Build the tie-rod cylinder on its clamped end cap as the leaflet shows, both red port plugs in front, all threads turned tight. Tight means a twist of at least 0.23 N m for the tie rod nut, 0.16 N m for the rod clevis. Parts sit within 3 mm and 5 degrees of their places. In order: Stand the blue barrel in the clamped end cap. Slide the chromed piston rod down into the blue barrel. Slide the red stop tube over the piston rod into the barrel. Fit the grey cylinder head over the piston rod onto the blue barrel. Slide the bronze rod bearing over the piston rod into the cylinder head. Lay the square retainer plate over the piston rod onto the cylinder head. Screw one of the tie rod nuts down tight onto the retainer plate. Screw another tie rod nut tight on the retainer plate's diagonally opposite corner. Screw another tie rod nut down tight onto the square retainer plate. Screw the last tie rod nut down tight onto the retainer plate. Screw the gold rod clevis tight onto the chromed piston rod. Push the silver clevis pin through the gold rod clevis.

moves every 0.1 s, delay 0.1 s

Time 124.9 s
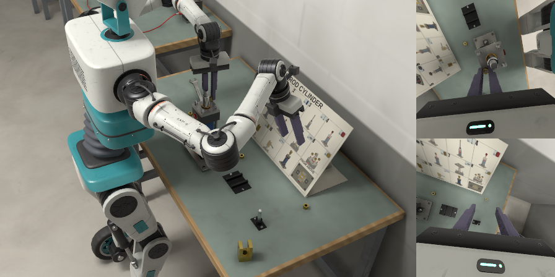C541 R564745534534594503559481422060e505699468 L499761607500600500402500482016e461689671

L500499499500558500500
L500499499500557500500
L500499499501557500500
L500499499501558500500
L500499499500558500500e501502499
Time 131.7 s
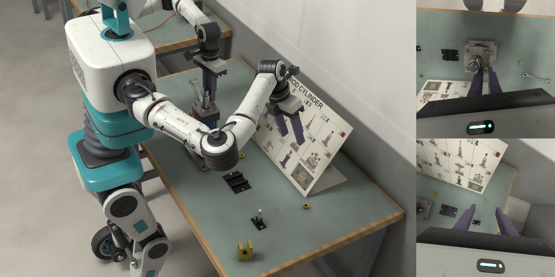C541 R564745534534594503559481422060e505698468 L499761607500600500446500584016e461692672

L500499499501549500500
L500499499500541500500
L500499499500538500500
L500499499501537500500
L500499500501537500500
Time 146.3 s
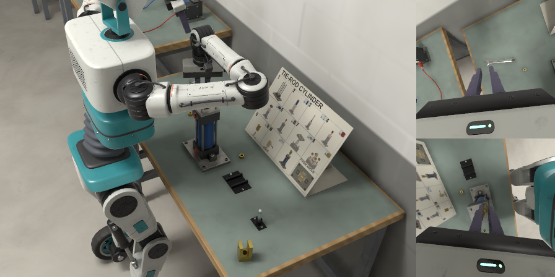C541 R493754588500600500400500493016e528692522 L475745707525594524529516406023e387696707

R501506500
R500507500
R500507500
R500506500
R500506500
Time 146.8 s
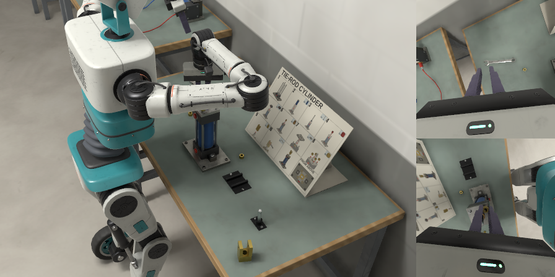C541 R493758588500600500400500493016e529694522 L475745707525594524529516406023e387696707

R500506500
R500504500
hold
hold
R500501500500524500500
R500501500500548499500e500494499
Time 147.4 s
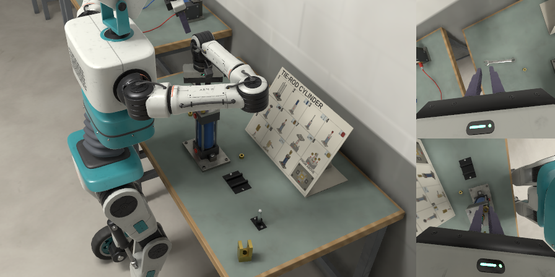C541 R493760588500600500400500493016e529695522 L475745707525594524529516406023e387696707

R500502500500557500500
R500502500500558500500
R500502500500558500500
R500502500500558500500e499492499
R499502500500558500500
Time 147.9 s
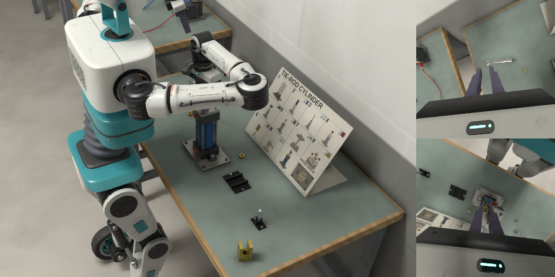C541 R493760588500600500440500580016e528693522 L475745707525594524529516406023e387696707

R499502500500558500500
R499502500500558500500
R499502500500558500500
R499502500500558500500
R499502500500558500500e499492500
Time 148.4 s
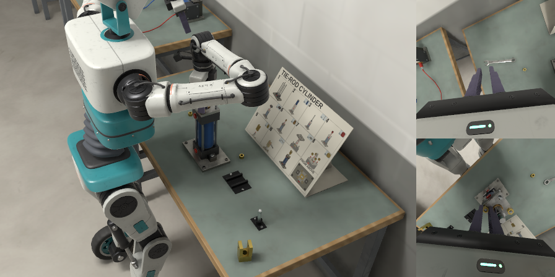C541 R493760588500600500544500590016e528690522 L475745707525594524529516406023e387696707

R499502501500558500500
R499502501500558500500
R499502501501558500500
R500502501501558500500e498493499
R500502501500558500500
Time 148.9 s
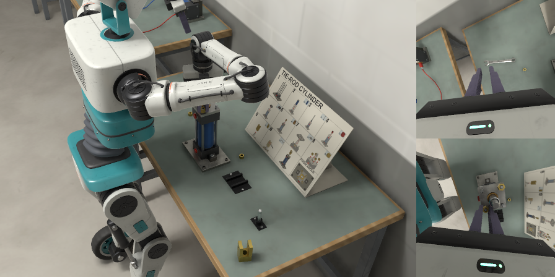C541 R493760588500600500600500502016e527686522 L475745707525594524529516406023e387696707

R500502501500558500500
R500502501501558500500
R500502501500558500500e498491501
R500502501500558500500
R500502501500558500500
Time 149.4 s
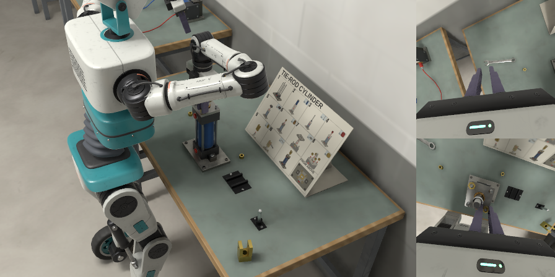C541 R493760588500600500548500412016e526682522 L475745707525594524529516406023e387696707

R500503501500557500500
R500503501500554500510e497491502
R500503500500534500507
R500503500500512500500
hold
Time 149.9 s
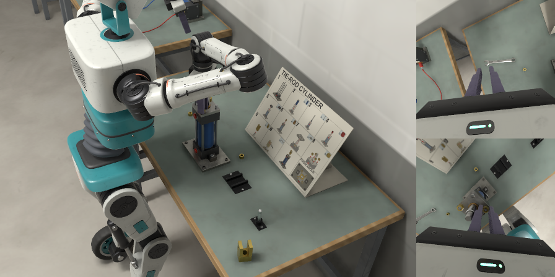C541 R493760588500600500458500409025e525678522 L475745707525594524529516406023e387696707

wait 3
R500500500
hold
hold
R500500500500476500500
R500500500500452500500
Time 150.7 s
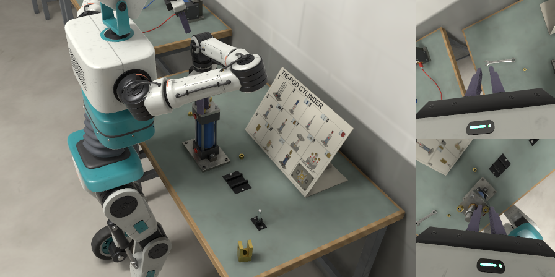C541 R493760588500600500461500408023e525678522 L475745707525594524529516406023e387696707

R500500500500443500500
R500501500500442500500e502506500
R500500501500442500500
R499500500500442500500
R500500500500443500500
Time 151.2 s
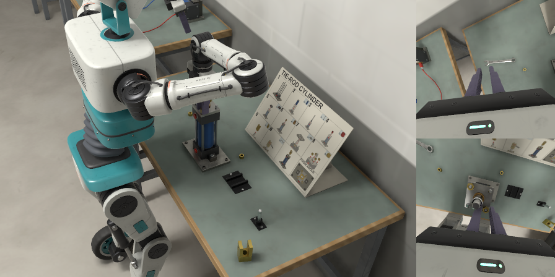C541 R493760588500600500562500422023e526682522 L475745707525594524529516406023e387696707

R500500500500443500500
R501500500500442500500e501505499
R500501500500442500500
R500500500500443500500
R500500500500443500500
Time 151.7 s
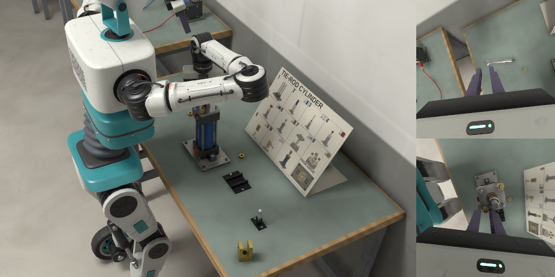C541 R493761588500600500598500519023e527686522 L475745707524594524529516406023e387696707

R500500500500442500500e501505500
R500500500500442500500
R500501500500443500500
R500500500500443500500e501506500
R499500500500442500500
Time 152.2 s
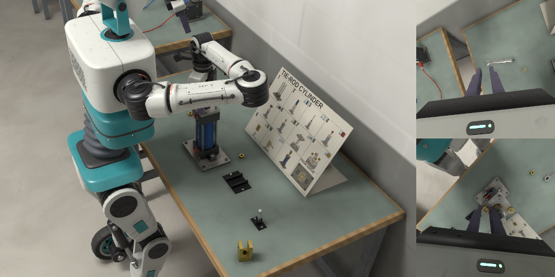C541 R493760588500600500529499596023e528690522 L475745707525594524529516406023e387696707

R500500500500442500500
R500501500500442500500e500503501
R501500501500443499500
R500500501500443499500
R500500500499442500500
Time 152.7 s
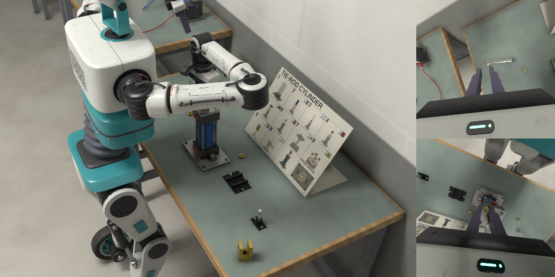C541 R493760588500600501428500570023e528693522 L475745707525594524529516406023e387696707

R500500499499442500500
R500500500500447500477e500502500
R500500500500467500500
R500500500500488500500
hold
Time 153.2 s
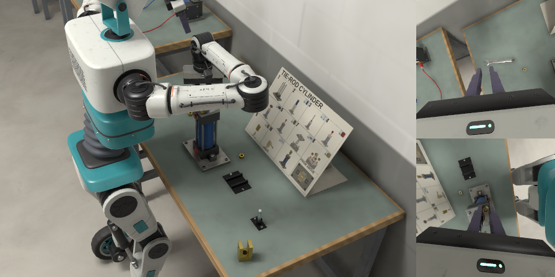C541 R493760588500600500400500493016e529695522 L475745707524594524529516406023e387696707

R500500500500504500500
R500500500500525500500
R500500500500546500500
R500500500500556500500
R500500500500557500500e499493500
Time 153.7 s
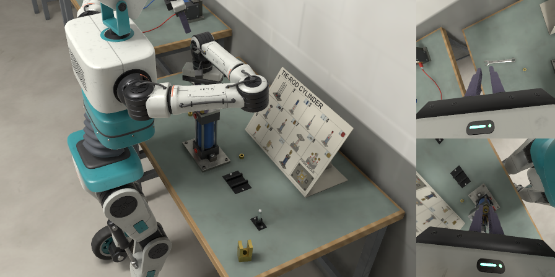C541 R493760588500600500407500538016e529695522 L475745707525594524529516406023e387696707

R499500500500557500500
R499500500500558500500
R499500500500558500500
R499500500500557500500e499492500
R499500500500557500500
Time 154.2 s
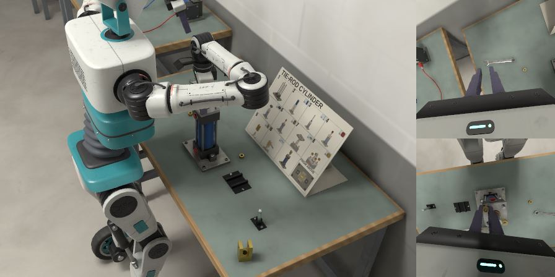C541 R493761588500600500491500600016e528692522 L475745707524594524529516406023e387696707

R499500500500558500500
R499500500500558500500
R499500501500557500500
R499500501501557500500e498492501
R499500501501558500500
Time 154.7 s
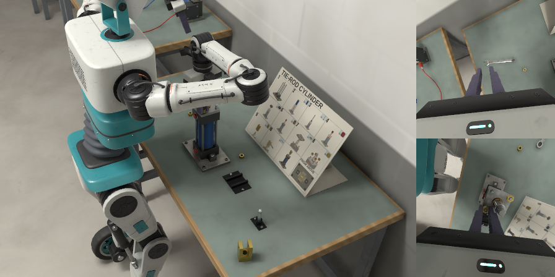C541 R493761588500600500584500554016e528689522 L475745707524594524529516406023e387696707

R499500501500558500500
R500500501501558500500
R500500501501558500500e498491499
R500499501500557500500
R500499501500557500500
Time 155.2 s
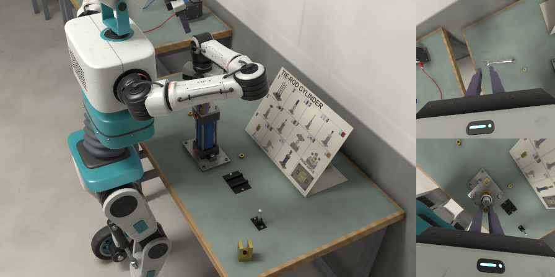C541 R493761588500600500587500450016e527685522 L475745707525594524529516406023e387696707

R500499501501558500500
R500499501501558500500e497490499
R500499501500557500500
R500499501500557500500
R500499500500554500510
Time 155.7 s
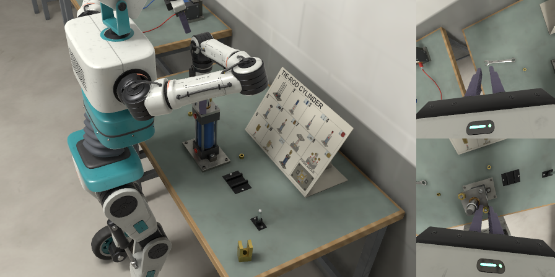C541 R493761588500600500496500400016e526680522 L475745707524594524529516406023e387696707

R500499500500534500507
hold
hold
hold
R501500501500500500500
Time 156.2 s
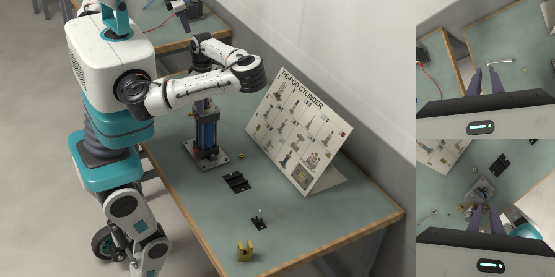C541 R493760588500600500457500410023e525679522 L475745707525594524529516406023e387696707

hold
hold
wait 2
R500500500500476500500
R500500500500452499500e501504501
R500501500500443499500
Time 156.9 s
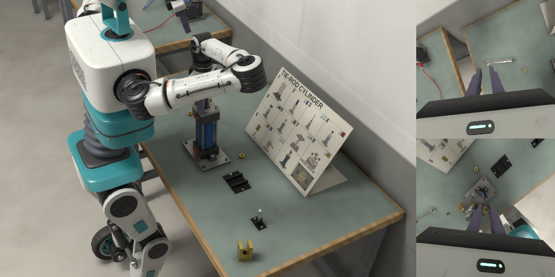C541 R493760588500600500470500405023e526679522 L475745707525594524529516406023e387696707

R499500500500442500500
R499500500500442501500
R500501500500442500500
R501500500500443499500e501505500
R500500500500443500500
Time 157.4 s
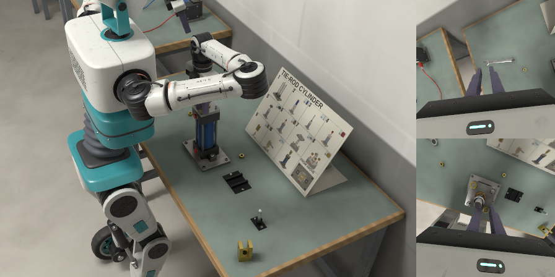C541 R493761588500600500570500429023e527684522 L475745707525594524529516406023e387696707

R500500500500442500500
R500500500500442500500e501505500
R500500499500443500500
R500500500500443500500
R500500500500442500500
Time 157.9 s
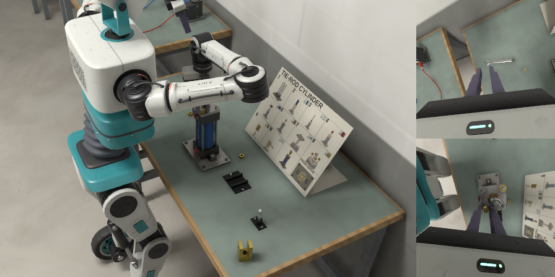C541 R493760588500600501596500529023e528687521 L475745707525594524529516406023e387696707

R500500500500442499500e501505501
R500500500500442499500
R500500501500443500500
R500501500499443500500e501504501
R500500500499442500500
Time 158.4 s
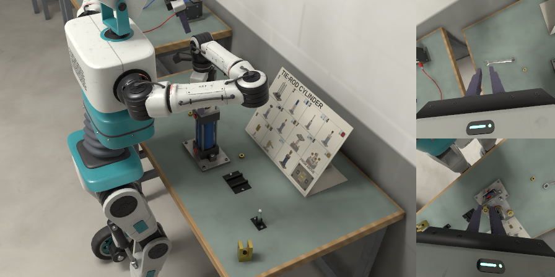C541 R493760588500600501518499598023e528691521 L475745707525594524529516406023e387696707

R499500500500442500500
R500500501500443500500
R501500500500443499500e500502501
R500500500500442499500
R500500499500442500500
